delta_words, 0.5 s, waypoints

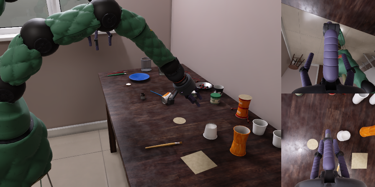R 242 482 941, 56 79 24, 75 -36 -56, 32. L -214 276 1155, 0 100 0, 86 0 -50, 102. Camera 624, -1 42 91, 100 3 0

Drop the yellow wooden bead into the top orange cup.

R left 116 down 12 away 183 tipnear 4 ccw 27 tipleft 6 L right 0 tipaway 0
